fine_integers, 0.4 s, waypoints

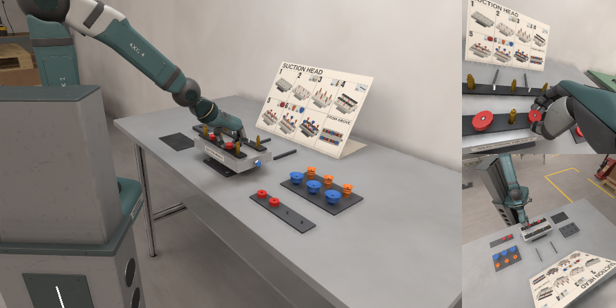R 296 -336 103, 35 3 -93, 10 -99 1, 18, tips 9 31 123, 25 63 126, 7 64 125. Base. Camera -639 -385 511, 90 4 -43, 4 -100 -1
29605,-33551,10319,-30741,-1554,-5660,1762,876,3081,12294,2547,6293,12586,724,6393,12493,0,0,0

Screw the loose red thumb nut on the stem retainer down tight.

29770,-33527,10282,-30487,-6899,-1435,3374,1298,2231,12348,2446,7108,12479,692,7209,12462,10,0,-2
